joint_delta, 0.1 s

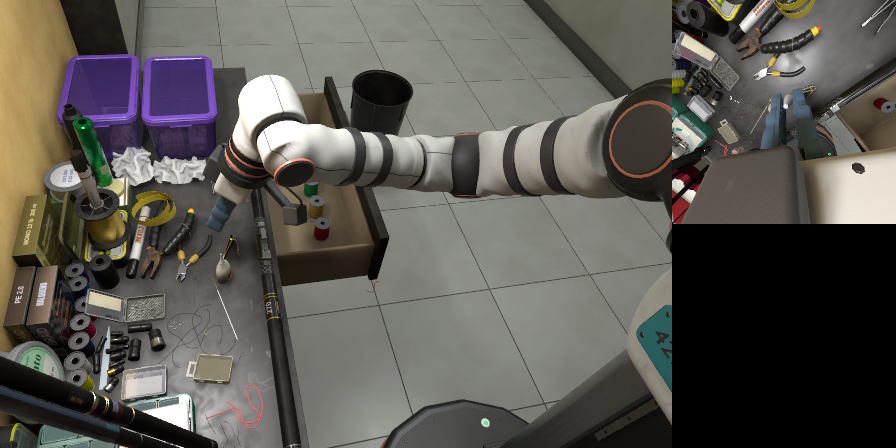R joints 10 42 105 37 -91 37, 464 -389 809, 36 -7 -93, -45 -89 -10, 12. Torso joints 690. Camera 446 64 1344, -21 -61 -77, -97 21 10

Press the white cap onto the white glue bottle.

R504457531476471526497
